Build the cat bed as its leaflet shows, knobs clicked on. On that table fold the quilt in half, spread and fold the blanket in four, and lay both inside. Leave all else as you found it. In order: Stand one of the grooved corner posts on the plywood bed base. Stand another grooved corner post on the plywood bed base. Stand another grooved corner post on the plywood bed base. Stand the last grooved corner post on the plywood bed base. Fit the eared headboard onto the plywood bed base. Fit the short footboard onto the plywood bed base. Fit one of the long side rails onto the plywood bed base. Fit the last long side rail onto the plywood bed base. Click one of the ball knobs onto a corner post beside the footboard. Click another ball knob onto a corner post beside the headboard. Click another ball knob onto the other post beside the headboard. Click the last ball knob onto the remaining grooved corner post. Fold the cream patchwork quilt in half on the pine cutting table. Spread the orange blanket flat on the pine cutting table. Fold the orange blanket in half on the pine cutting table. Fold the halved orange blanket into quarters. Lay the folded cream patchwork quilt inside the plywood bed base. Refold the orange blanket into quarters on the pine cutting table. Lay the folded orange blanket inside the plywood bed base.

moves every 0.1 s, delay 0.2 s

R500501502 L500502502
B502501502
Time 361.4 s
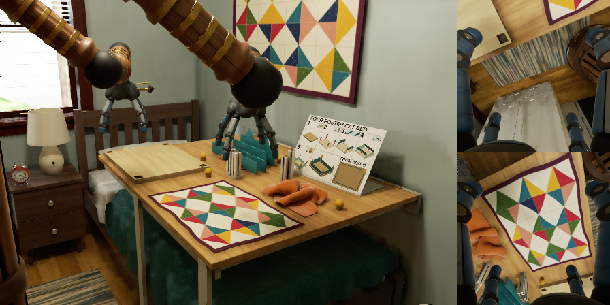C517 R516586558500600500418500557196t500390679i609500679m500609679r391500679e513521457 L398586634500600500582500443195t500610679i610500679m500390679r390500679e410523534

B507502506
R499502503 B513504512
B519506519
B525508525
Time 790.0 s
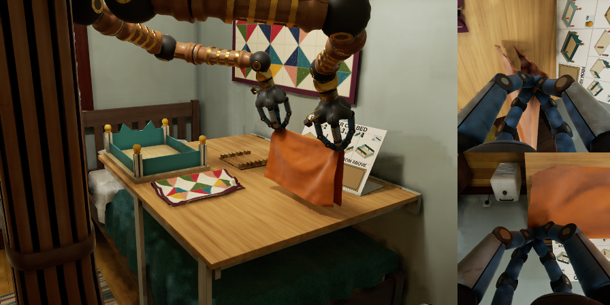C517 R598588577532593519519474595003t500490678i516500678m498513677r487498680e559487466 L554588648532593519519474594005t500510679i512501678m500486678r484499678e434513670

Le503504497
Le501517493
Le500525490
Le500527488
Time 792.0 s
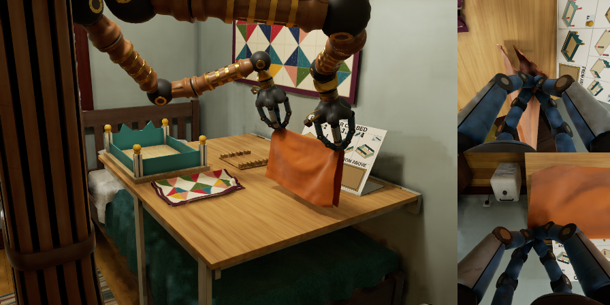C517 R598588577532593519519474595003t500490678i516500678m498513677r487498680e559487466 L554588648532593519520474595005t500510679i511501678m500486678r484499678e433557639

Le509509482
Le509507482
Le509506482
Le509505483
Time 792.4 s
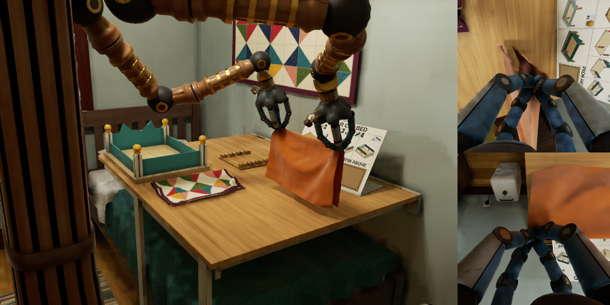C517 R598588577532593519519474595003t500490678i516500678m498513677r487498680e559487466 L554588648532593519520474595005t500510679i511501678m500486678r484499678e435562630

Le509505484
Le509504483
L499500500501499500500e510503484
Le510502484
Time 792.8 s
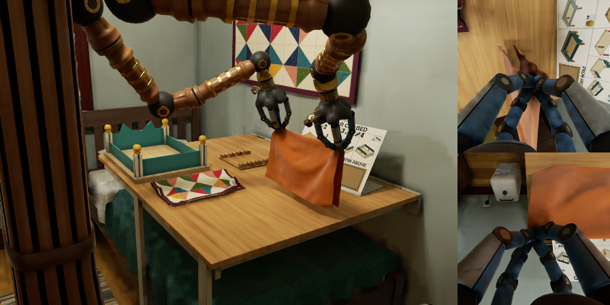C517 R598588577532593519519474595003t500490678i516500678m498513677r487498680e559487466 L554588648532593519520474595005t500510679i511501678m500486678r484499678e437566621

Le509502485
Re499510500 L498500500501500500500
Re497523496 Le505499496
Re496530495
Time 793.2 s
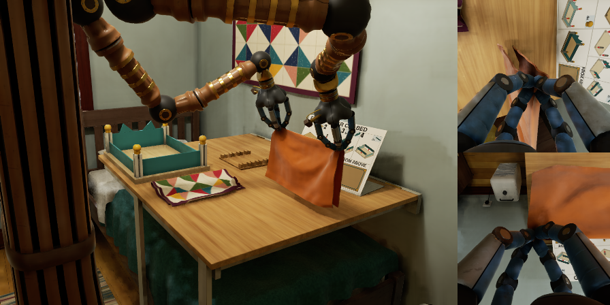C517 R598588577532593519519474595003t500490678i516500678m498513677r487498680e559489466 L555588648532593519519474595005t500510679i511501678m500486678r484499678e439567615

Ri464500475e495530495
Re494531497
Re493531499
Re492531500
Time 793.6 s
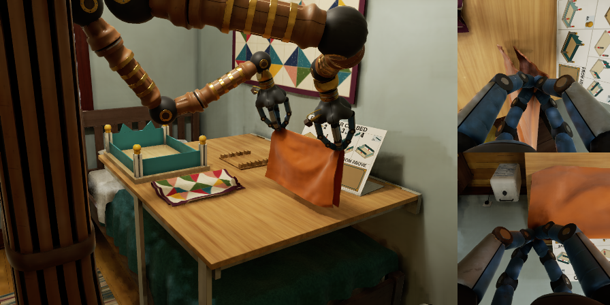C517 R598588577532593519519474595003t500490678i516500678m498513677r487498680e556502462 L554588648532593520519473594005t500510679i511501678m500486678r484499678e439568614

Re491531501
Re490530503 L498501500
Re490528504
Re489528505
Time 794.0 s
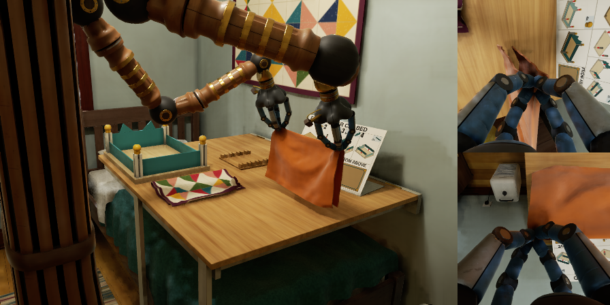C517 R598588576531593519519474595003t500490678i516500678m498513677r487498680e552516461 L554588648532593520519473594005t500510679i511501678m500486678r484499678e439568614

Re488529507
Re488527508
Re487526509
Rm502470478e487525510
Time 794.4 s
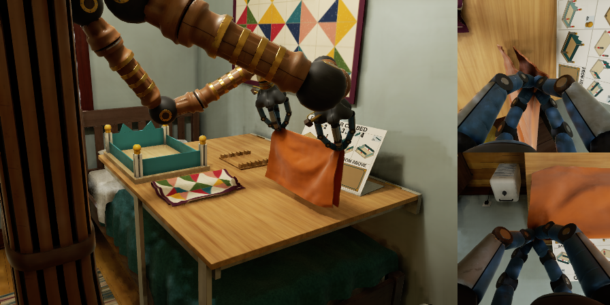C517 R598588576531593519519474595003t500490678i516500678m498513677r487498680e547529462 L554588648532593520519473594005t500510679i511501678m500486678r484499678e439568614

Re487523511
Re486522512
Re486521513
Re486520514
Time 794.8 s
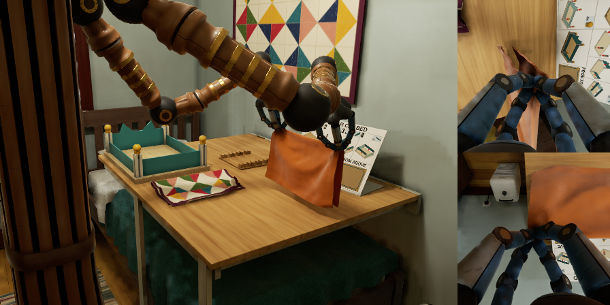C517 R598588577531593519519474595003t500490678i516500678m498513677r487498680e540541466 L554588648532593520519473594005t500510679i511501678m500486678r484499678e439568614

Re486519515
Re486517515
Re486516515
Re486515516
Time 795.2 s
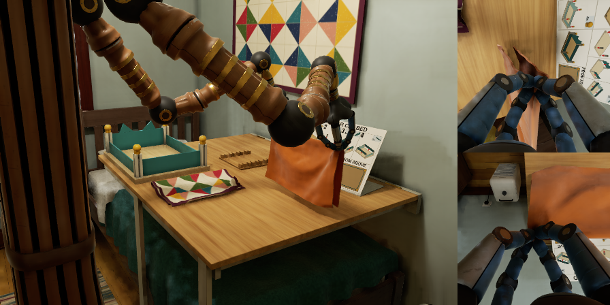C517 R598588577531593520519474595003t500490678i516500678m498513677r487498680e533550471 L554588648532593520519473594005t500510679i511501678m500486678r484499678e439568614

Re487514516
Re487512516
Re487511517
Re488510517
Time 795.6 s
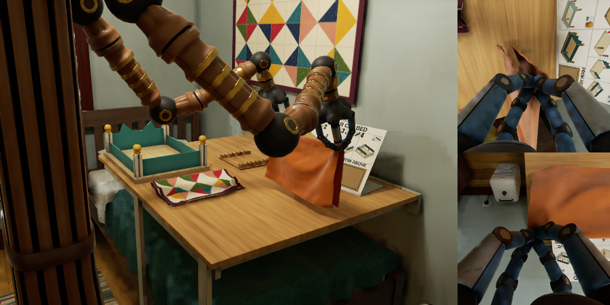C517 R598588577532593520519474595003t500490678i516500678m498513677r487498680e526558477 L554588648532593520519473594005t500510679i511501678m499486678r484499678e439568614

Re488509517
Re488508517
Re489507516
Re490506516
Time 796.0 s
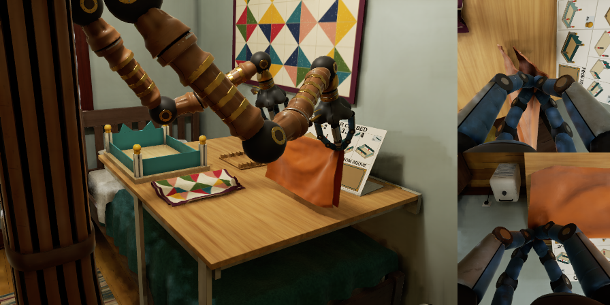C517 R598588577532593520519474595003t500490678i516500678m498513677r487498680e519563484 L554588648532593520519473594005t500510679i511501678m499486678r484499678e439568614

Re490505516
Re490504516
Re490503516
Re490503516
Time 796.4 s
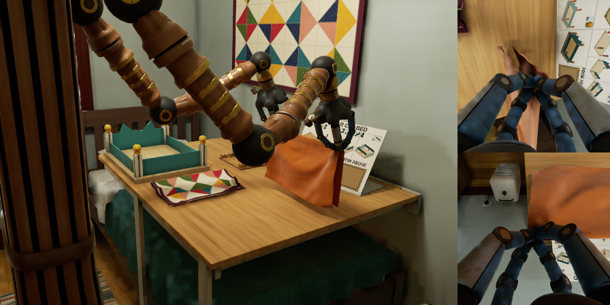C517 R598588577532593520519474595003t500490678i516500678m498513677r487498680e514567490 L554588648532593520519473594005t500510679i511501678m499486678r484499678e439568614

Re491502516
R498501499e492502514
R496503498500501498500e493503507 L496502498501500499500
R494506497501500497500e492505500 L494505497501500498500
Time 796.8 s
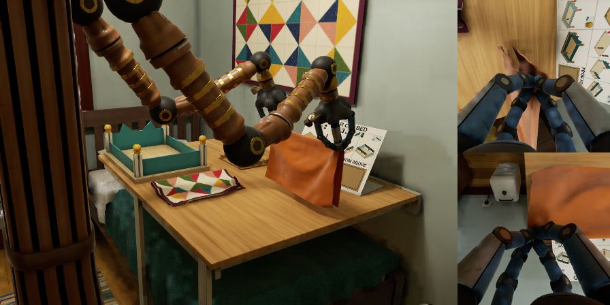C517 R598588577532593520519474595003t500490678i516500678m498513677r487498680e509569496 L554588648532593520519473594005t500510679i511501678m499486678r484499678e439568614

R491509494501500497500 L491509495501500497500
R489511492502500497500 L488512493502500497500
R486515491503500496500 L486515491503500496500
R485516491503500495500 L485516490503500495500
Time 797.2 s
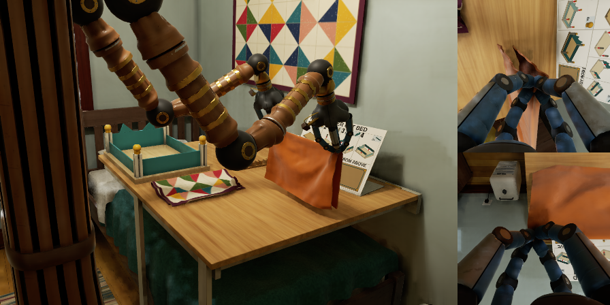C517 R596591575535591521518472594003t500490678i516500678m498513677r487498680e502574494 L552591647535591521518471594005t500510679i511501678m499486678r484499678e433572611

R484516490503500495500 L484516490503500495500
R483515489503500495500 L483515490503499496500
R483515489503501496500 L483515489503499496500
R483514489502501496500 L482514489503500496500
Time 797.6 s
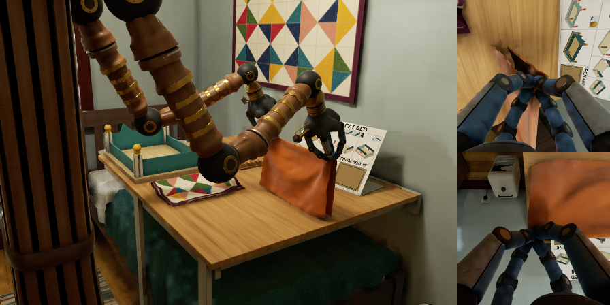C517 R589597571541588525515466593003t500490678i516500678m498513677r487498680e488581488 L545597643541588525516466593005t500510679i511502678m499486678r484499678e422580603

R482514489502500496500 L482514489503500496500
R482513488502500496500 L482514489503500496500
R482513488502500496500 L482514489503500496500
R482514489503500496500 L483514488503500496500
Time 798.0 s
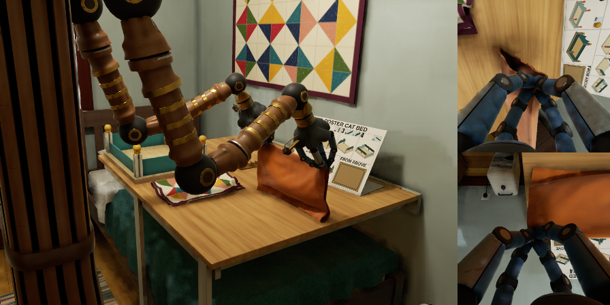C517 R582603567546584528514462591003t500490678i516500678m498513677r487498680e474586484 L538603638546584529513462591005t500510679i511502678m499486678r484499679e410586593

R483515489502500496500 L483514489503500496500
R484515489502500496500 L483514490503500497500
R484515489502500496500 L483515490502500497500
R483515489502501496500 L484515489502500497500
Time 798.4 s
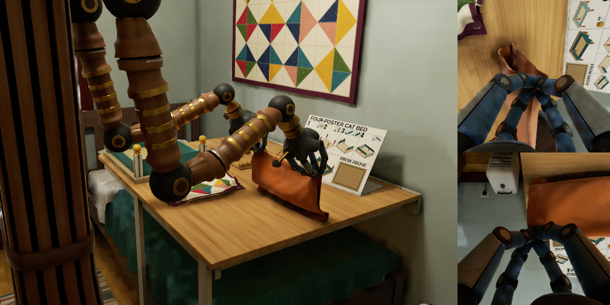C517 R574609562551580531511458590003t500490678i516500678m498513677r487498680e459589480 L531609634551580532511458590005t500510679i511502678m499486678r484499679e399589583

R483515489502501497500 L483516489502500497500
R483515489502500497500 L483516489503499496500
R483515490502500496500 L484515490503499496500
R483516490502500496500 L483515489502500497500
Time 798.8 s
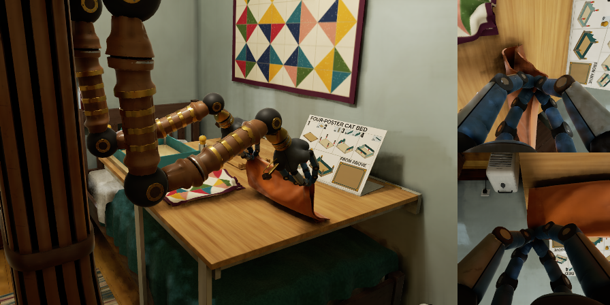C517 R567615558555577534509455589003t500490678i516500678m498513677r488498680e444590476 L524616630554577534509455589005t500510679i511502678m499486678r483499679e388590573

R484516489502500497500 L483516489502500497500
R484515489502500497500 L483516489503500497500
R483515490502500497500 L484515490503500497500
R483516490502501497500 L484515490502500497500
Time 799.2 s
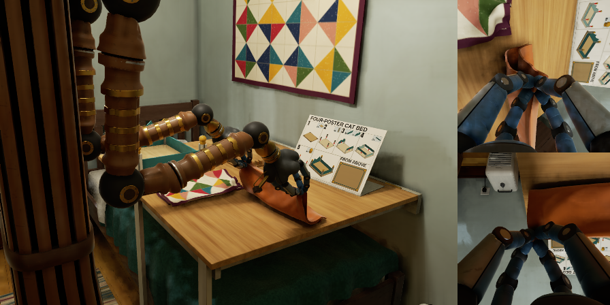C517 R560622553558573536507451587003t500490678i516500678m498513677r488498680e431589473 L517622625558573536507452587005t500510679i511502678m499486678r483499679e378589563

R484516489501501497500e479496487 L483516489501500497500
R484515489501500497500e483496482 L483516489502500497500
R484515489502500497500e485495481 L484515490
R484515489 L484515490501500498500
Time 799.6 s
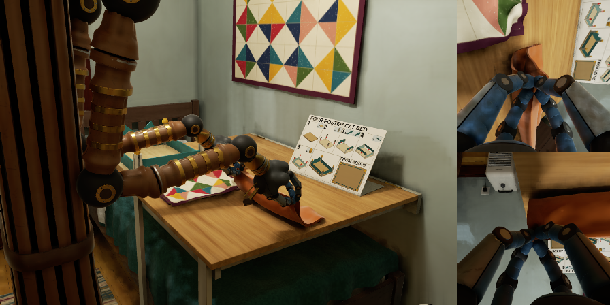C517 R554628550561570537505449586003t500490678i516500678m498513677r488498680e422587470 L510628621561570538505450586005t500510679i511502678m499486678r483499679e371588557

R483516489501500498500 L484516490502500497500e481494489
R484516490501500497500 L483516489e479494494
R483515490501500498500 L483515489501499498500e479495497
R483515489501500498500 L483515490501499497500
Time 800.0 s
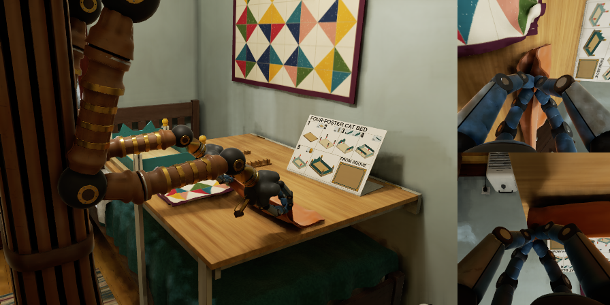C517 R546635545564567539503447585003t500490678i516500678m498512677r488498680e412584462 L503635616564566539503447585005t500510679i511502678m499486678r483499679e360585550

R483514489501500498500 L483514489502500498500
R483512489501500498500t500523484 L483512488
R482512488501500498500e484491486 L482511488501500499500
R481511488e485491485 L481511488501500498500
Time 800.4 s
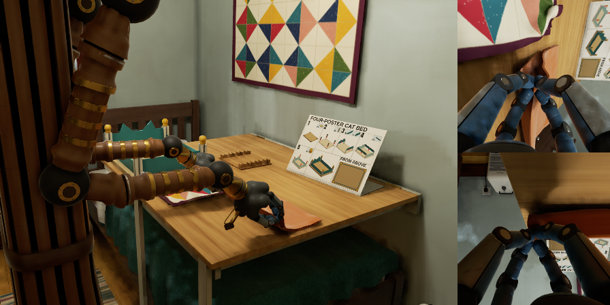C517 R540640541565564540502446584002t500491678i516500678m498512677r488498680e406582459 L496640613565564541501446584005t500510679i511502678m499486678r483499679e354583548

R483509489501500499500 L483510489501500498500
R486508491501501499500 L486509491
R490507493501501499500 L489507494e489495497
R492505495 L492505496501500499500
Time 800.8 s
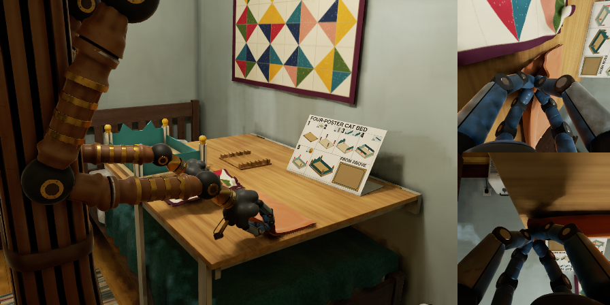C517 R532645536567562541500445583002t500491678i516500678m498512677r488498680e398577453 L488645607567562541500445583004t500510679i511502678m499486678r483499679e346578542

hold
R499502499 L499501499
hold
hold
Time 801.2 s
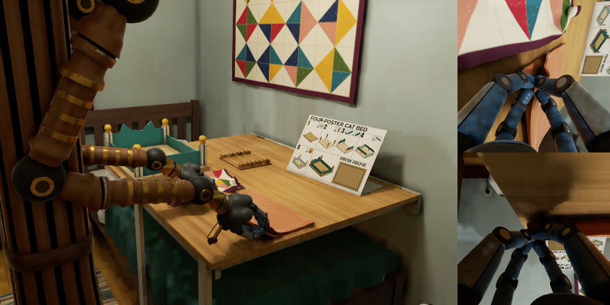C517 R529646534567562541500444583002t500491678i516500678m498512677r488498680e397576453 L485646606567561542500444583004t500510679i511502678m499486678r483499679e344577541

hold
hold
L500501500
L501502501
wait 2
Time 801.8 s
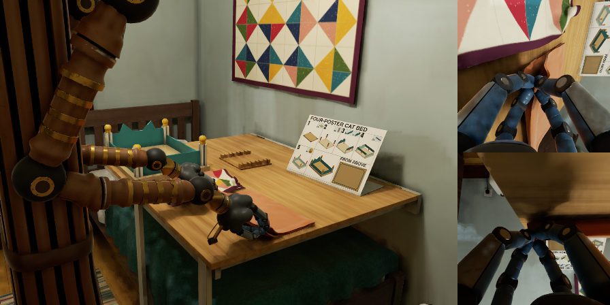C517 R529647534567562541500444583002t500491678i516500678m498512677r488498680e397576453 L486647606567561542500444583004t500510679i511502678m499486678r483499679e344577541

hold
Rt500520486i468500478m502474481r533502475 Lt500477485i471498479m501529479r532501478
R499501499t500504495i485500490m502490492r514502488 L498500499t500494493i489498490m501512490r515501489
Rt500487499i506500498m502510500r491502497 Lt500507497i511498499m501492499r495501498
Rt500483500i513501500m502517502r483502499 Lt500517500i519498501m501484501r487501500
Rt500479502i514503501m503518504r482502501 Lt500520502i520498503m500483503r486501502
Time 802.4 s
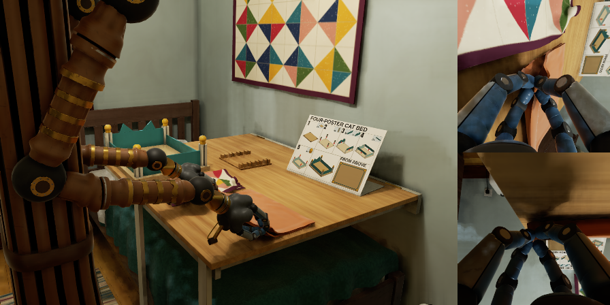C517 R529647534567562541500444583005t500489677i518498679m498513676r487498679e397576452 L485646606567561542500444583006t500511678i512502677m499486677r483499678e344577541

Rt500489502 Li513499503r489500502
Rt500497501i503500501m500504501r495500501 Lt500505500i504500501m500496501r496500501
Rr500500501 Lt500499500
Rm500499500r501500500 Li499500500m500501500r501500500
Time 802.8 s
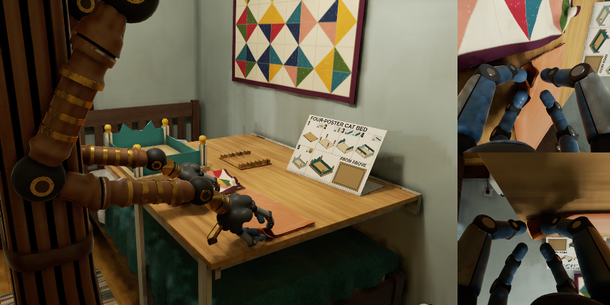C517 R529647534567562541500444583043t500469679i531501679m500531679r469500679e397576452 L485646606567561542500444583043t500531679i531500679m500469679r469500679e344577541

R499500500 Lm500501500
R498500499m500499500r501500500 L499501499
hold
R499501499 L499501499
L499501499
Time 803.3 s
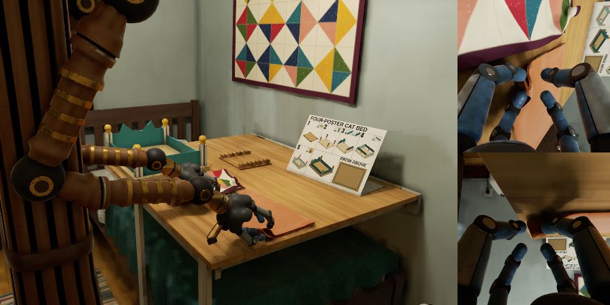C517 R528646534567562541501444583040t500470679i530500679m500530679r470500679e396576452 L485646605567561542500444583040t500530679i530500679m500470679r470500679e344577541

R499501500
L499501500
hold
hold
hold
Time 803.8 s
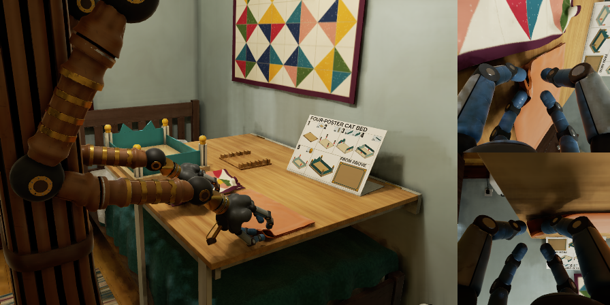C517 R528647534567562541500444583040t500470679i530500679m500530679r470500679e396576452 L485646605567561542500444583040t500530679i530500679m500470679r470500679e344577541

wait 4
R496498497t500497500i503500500m500503500r497500500 L496498498t500503500i502500500m500498500r497500500
R492495494t500492500i508500500m500508500r492500500 L492495495t500508500i508500500m500492500r492500500e488496502
R487492492t500491500i509500500m500509500r490500500 L487491492t500510500i510500500m500491500r491500500e482493504
R483488492t500493500i507500500m500507500 L485488491499500501500t500507500r493500500
R484484496498499503500r496500500 L489484495498501505500i504500500m500496500
